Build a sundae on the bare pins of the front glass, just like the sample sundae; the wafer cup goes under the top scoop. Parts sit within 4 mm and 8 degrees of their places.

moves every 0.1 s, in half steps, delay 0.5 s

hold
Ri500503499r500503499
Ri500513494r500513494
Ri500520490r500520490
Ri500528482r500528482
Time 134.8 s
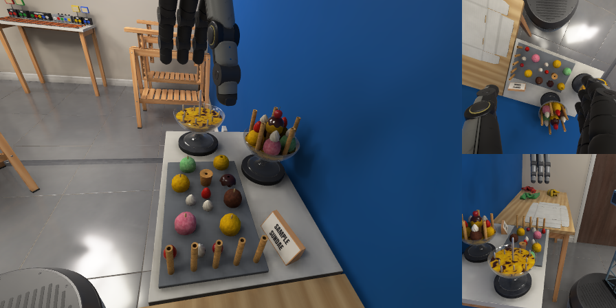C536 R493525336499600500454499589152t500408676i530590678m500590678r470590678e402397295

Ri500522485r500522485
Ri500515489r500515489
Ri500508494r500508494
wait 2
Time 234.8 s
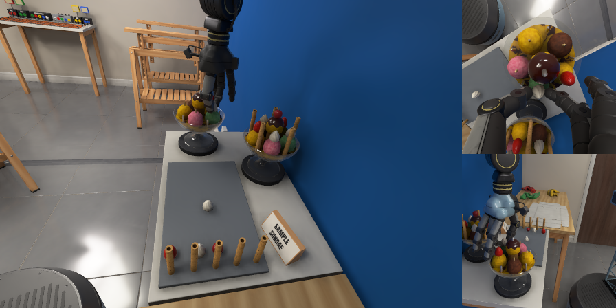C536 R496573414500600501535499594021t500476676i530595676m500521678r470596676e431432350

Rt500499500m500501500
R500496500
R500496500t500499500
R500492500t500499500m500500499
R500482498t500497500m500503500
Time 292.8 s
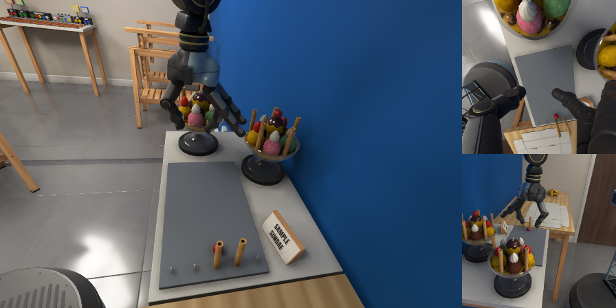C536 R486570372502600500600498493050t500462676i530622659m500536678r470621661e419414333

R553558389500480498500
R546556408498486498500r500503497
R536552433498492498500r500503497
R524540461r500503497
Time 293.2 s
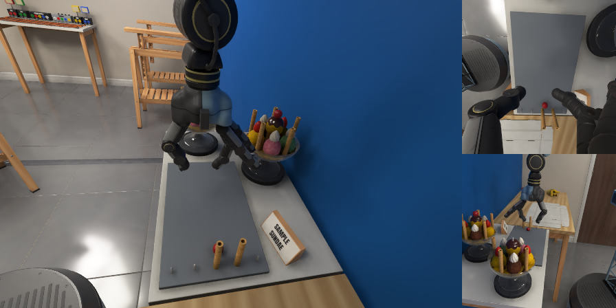C536 R494579346501600500598499517050t500462676i530625657m500536678r470621661e431417318

R513530480r500507494
R505514493500500500500
hold
R500500500
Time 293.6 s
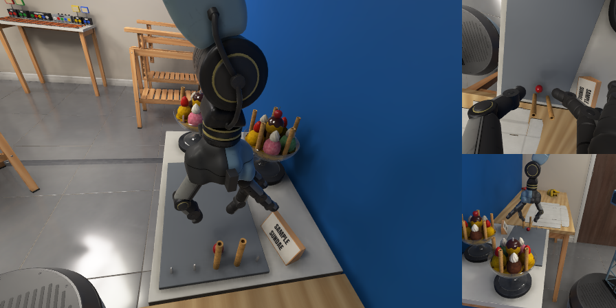C536 R505591320501600501594498535050t500462676i530625657m500536678r470619662e443425304

Rr500501499
hold
R500506500t500503500m500497500
R500520500t500505500m500495500
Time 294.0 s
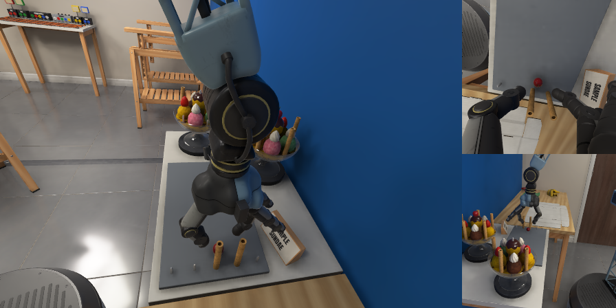C536 R509598314502600501593498537050t500462676i530625657m500536678r470621660e449430301

R500538500
R500550500t500505500m500495500
R500548502t500505500m500495500
R500540502t500505500m500495500
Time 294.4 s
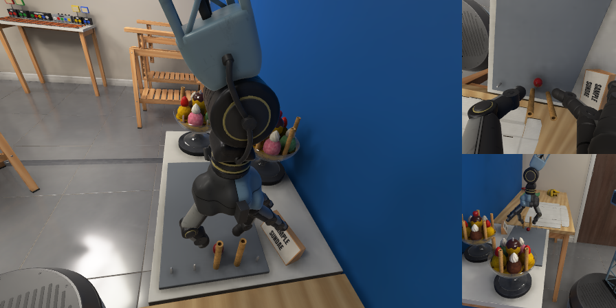C536 R509598314501600501593498537050t500462676i530625657m500536678r470624657e449430301

R500524500t500505500m500495500
R500512500t500505500m500495500
Rt500505500m500495500
Rt500505500m500495500
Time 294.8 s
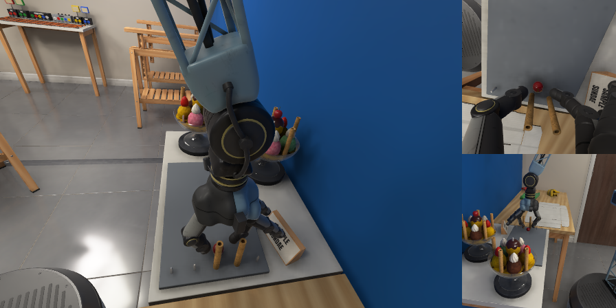C536 R509606314501600501593499537040t500467676i530625657m500530678r470625657e452434302

Rt500505500m500495500
Rt500505500m500495500
Rt500506500m500495500
Rt500502499m500498499
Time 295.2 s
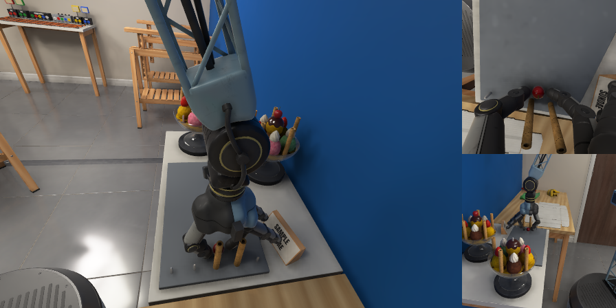C536 R509610314501600501593499537029t500472676i530625657m500524678r470625657e455438303

Rt500505498i500497503m500495498r500498502
R502500500t500508497i500493506m500490496r500494505
R502490500t500509497i500493506m500489496r500493506
R500476502i500492506m500489496r500492506
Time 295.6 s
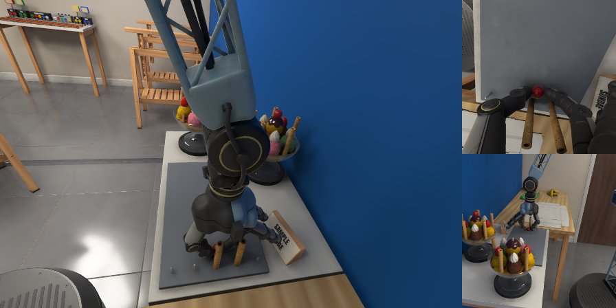C536 R509610314501600501593499537022t500474676i530625657m500520678r470625657e455438303

R492456513i500492506m500488496r500492506
R484442528i500492506r500492506
R473430557i500492505r500492505
R462422579i500492505r500492505
R457422601i500492505r500492505
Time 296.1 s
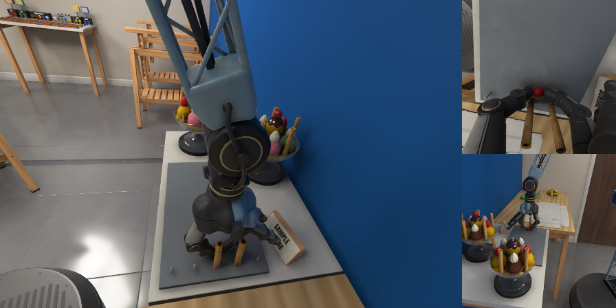C536 R509610314501600501593499537019t500476676i530620661m500519678r470620661e455438303

R456424607i500492505r500492505
R459428611i500492505r500492505
R461430614
R464432618500500500500
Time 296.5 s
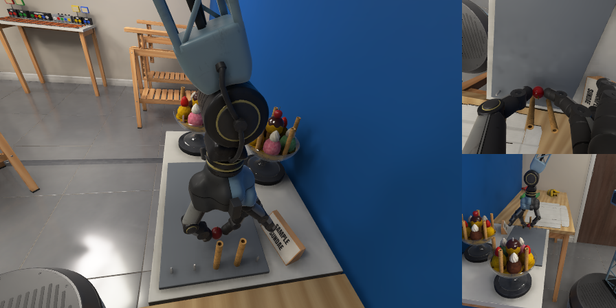C536 R506599320502600501593498536019t500476676i530611668m500518678r470611668e448430305

R466436618
R470438619
R472438619r500501499
R476438624e467492534
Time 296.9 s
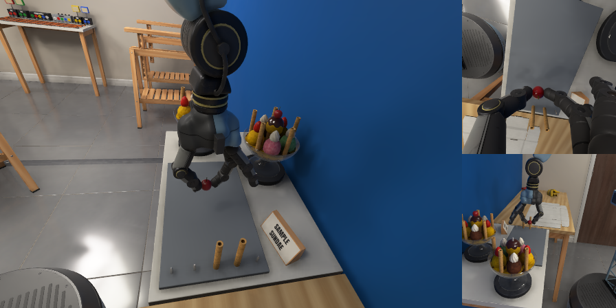C536 R499585338502600501593498537019t500476676i530603673m500518678r470603673e434419317

R478440624e475496535
R482446625r500498500e480502541
R486448625
R490454626r500497501
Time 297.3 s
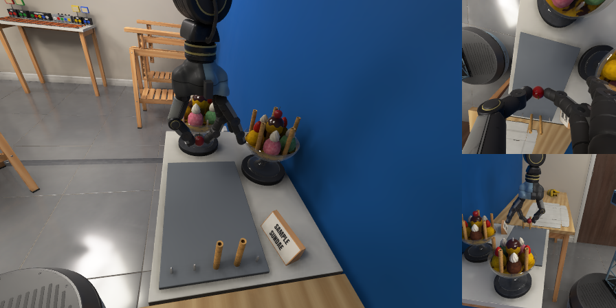C536 R491570364502600500593498537019t500476676i530598675m500518678r470598675e423413327

R493458618r500497501
R497472603
R498486583
R500502553
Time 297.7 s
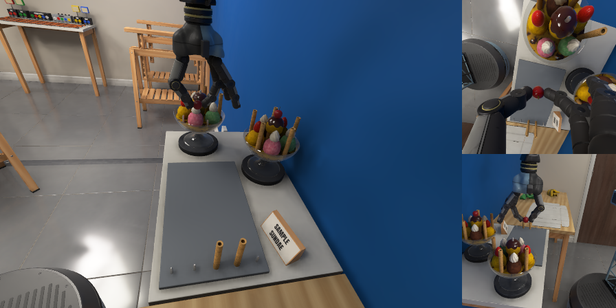C536 R486558389502600500593498537019t500476676i530598675m500518678r470599675e417412335

R502512529
hold
R502504502
hold
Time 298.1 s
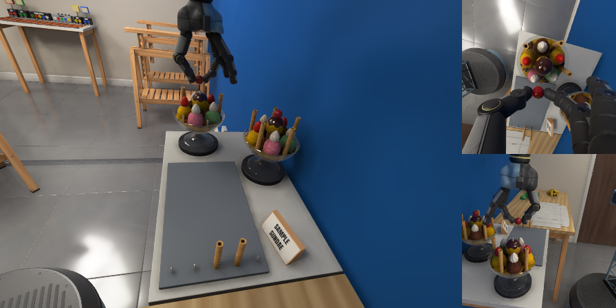C536 R484550413502600500593498537019t500476676i530598675m500518678r470595676e415416344

R500500500502500500500
hold
hold
R500508498
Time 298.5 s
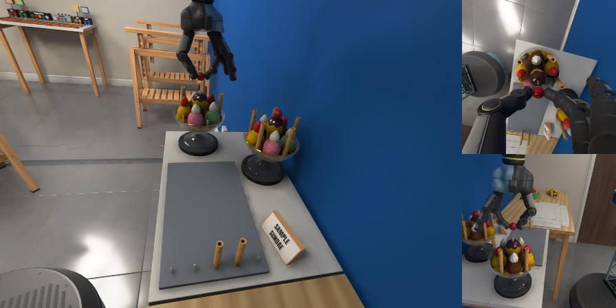C536 R484551420502600500593499537019t500476676i530598675m500518678r470594676e417419349

R500520498
R500532498
R500538498
R500534500
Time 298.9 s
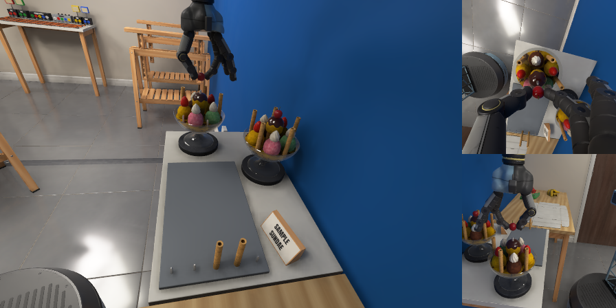C536 R485551420502600501593498537019t500476676i530598675m500518678r470594676e417419349

R500526500
R500520500
R500518498
hold
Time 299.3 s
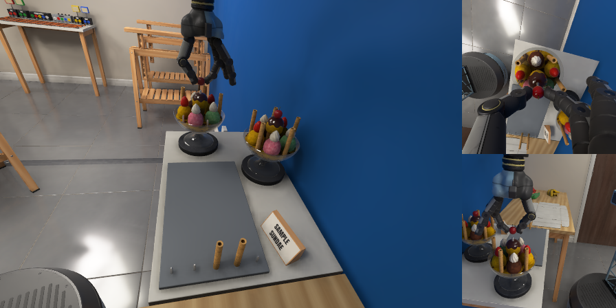C536 R485556420501600501593498537019t500476676i530598675m500518678r470594676e418421349

hold
hold
R500500500
hold
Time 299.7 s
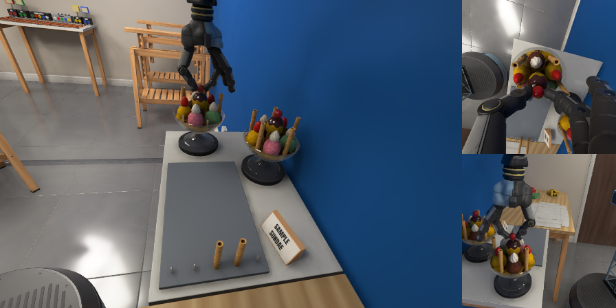C536 R485561420501600501593498537019t500476676i530598675m500518678r470594676e420423351

Rt500504499m500494498
R500498500t500499500m500499500
Rm500501500
R500496500t500499500
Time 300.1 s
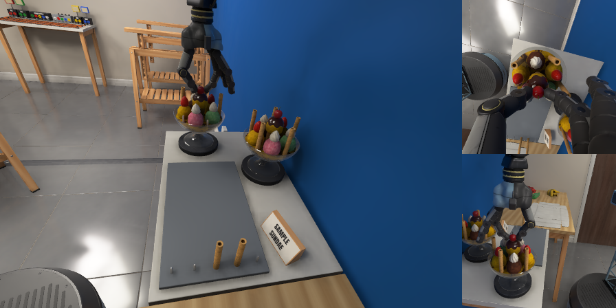C536 R485562420502600501593498537019t500476676i530598675m500518678r470594676e420423352

R500496500t500499500m500501500
R500494500t500499500i500502499m500501500r500502499
R500488500t500495500i500503498m500506500r500504498
R500478500t500492500i500514491m500510500r500517491
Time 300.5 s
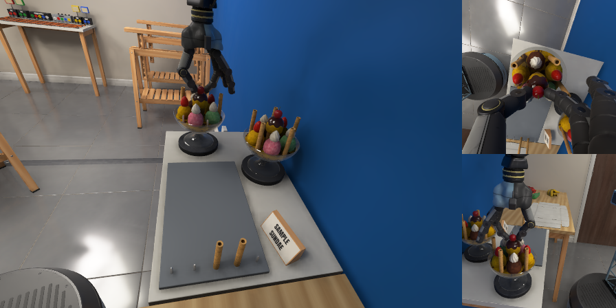C536 R485562420502600501593498537020t500476676i530598675m500519678r470594676e420423352

R502468486i500515490r500520489
R505464466500502500500t500496500i500516489r500517490
R514472433500508500500i500514490r500514490
R521484402500514500500i500510492r500511492
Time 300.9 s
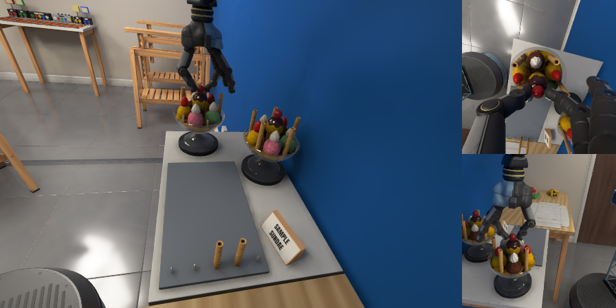C536 R485561420502600501593498537023t500474676i530599675m500521678r470595676e420423351

R526500378500522500500i500507494
R527510371500528500500i500504496r500505496
R526518368500536498500
R525522368498542498500
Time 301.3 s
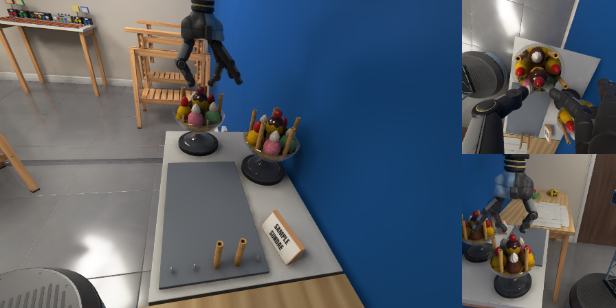C536 R485556417502600501593498536039t500467676i530613666m500530678r470613666e418420348

R525524370498546498500
R527526373500548498500
R527530373500550498500
R527528373498550498500
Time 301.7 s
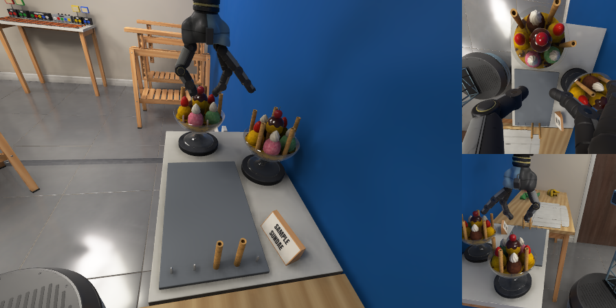C536 R491555392503600501598497520040t500467676i530623658m500530678r470624657e417414338

R525532374498550498500
R525534374498548498500
R527538373498544498500
R527540375498540500500
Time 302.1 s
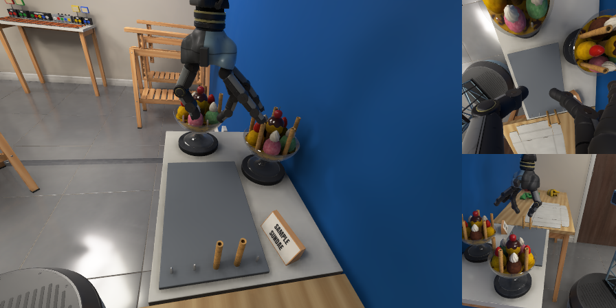C536 R496560366504600500599496488040t500467676i530624657m500531678r470625657e417411331

R524542378498534500500
R523544384498528498500
R519544396498520498500
R516544417500512500500
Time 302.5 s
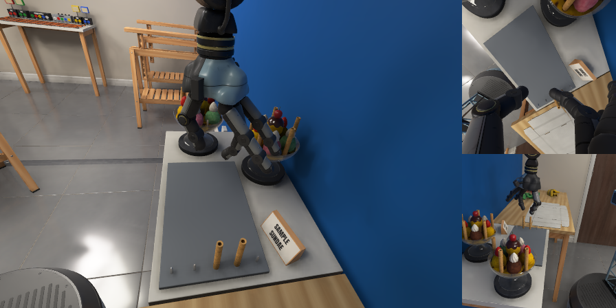C536 R501567341505600498589495455040t500467676i530624657m500531678r470625657e421411325

R512538445500506500500
R506532471
R504520488
hold
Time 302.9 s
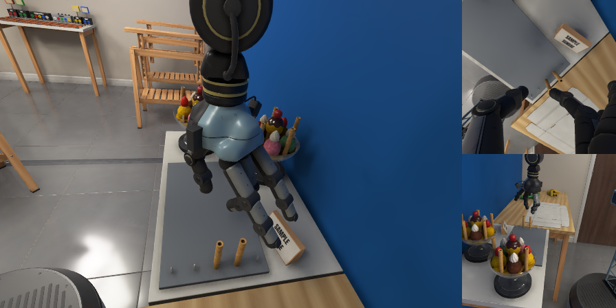C536 R505574319505600496578494437040t500467676i530624657m500531678r470625657e429415319

hold
hold
hold
R500514500t500502500m500498500
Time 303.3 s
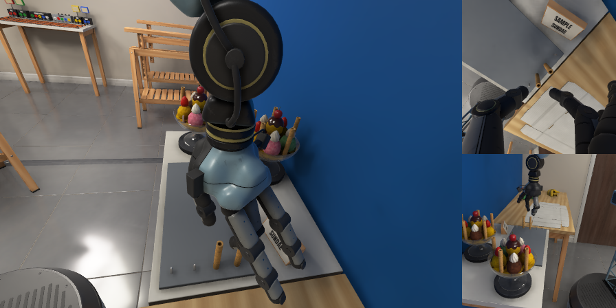C536 R508582307504600496573494432040t500467676i530624657m500531678r470625657e436420314

R500530500t500506500m500494500
R500546500
R502552500t500505500m500494500
R500544500t500505500m500494500
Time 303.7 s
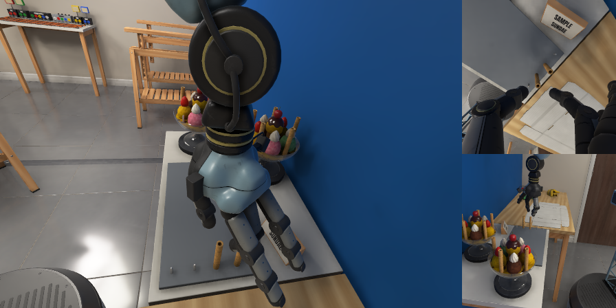C536 R508584306505600496574494433040t500467676i530624657m500531678r470625657e437420314

R500534502t500505500m500494500
R500516500t500505500m500494500
R500508500t500505500m500494500
Rt500505500m500494500
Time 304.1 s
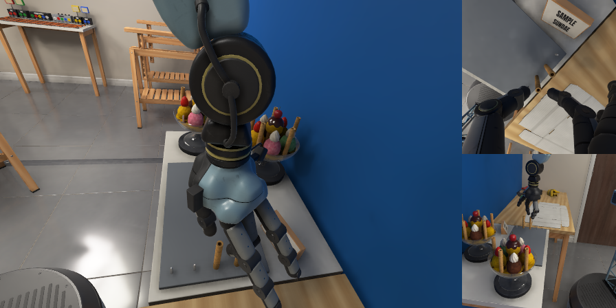C536 R508590306504600496574494432031t500472676i530624657m500526678r470625657e440423314

Rt500505500m500494500
Rt500505500m500494500
Rt500505500m500494500
Rt500503499i500500501m500495498
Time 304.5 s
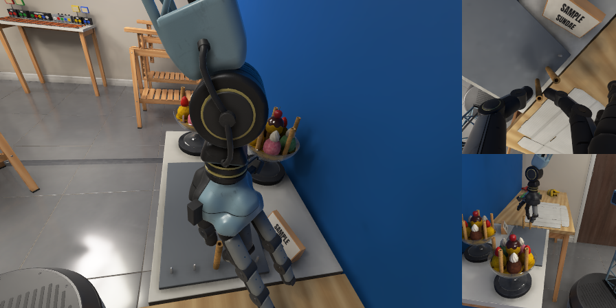C536 R508596306505600496574494433019t500477676i530624657m500519678r470625657e445428315

Rt500506497i500498503m500490495r500497503
Rt500509496i500493506m500484492r500492507
R500492500t500509496i500493506m500485493r500491508
R500480500t500510496i500492506m500485493r500491507
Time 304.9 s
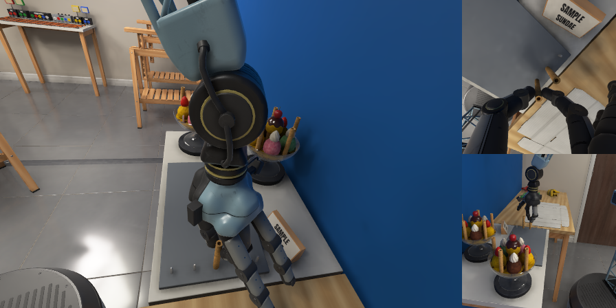C536 R508596306505600496574494433010t500481676i530624657m500514679r470625657e445428315

R500468500i500492506m500485494r500491507
R500462500i500492506r500492505
R496452514i500492505r500492505
R487444532i500492505r500495503
